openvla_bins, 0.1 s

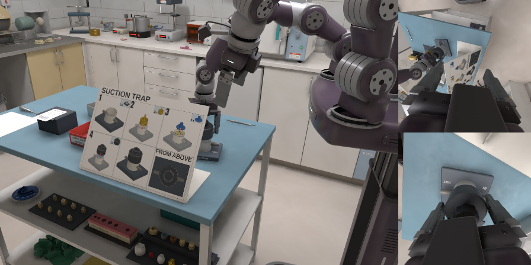R 14 -7 1205, -3 90 44, -99 4 -15, 94. L 76 -104 780, -13 68 72, -49 58 -65, 94. Base. Camera 613, 3 -90 -43

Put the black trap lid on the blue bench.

128 129 128 127 163 145 254 128 128 128 128 128 128 255 128 128 128
